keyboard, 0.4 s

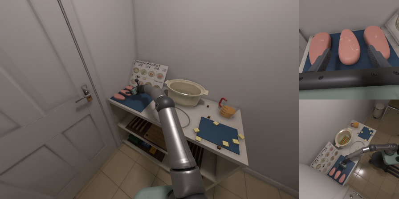R -193 542 833, -74 42 52, 57 0 82, 82. Base. Head -5 38. Camera 614, 0 62 79, 100 0 0

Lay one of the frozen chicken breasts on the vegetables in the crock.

> a9 f4 w1
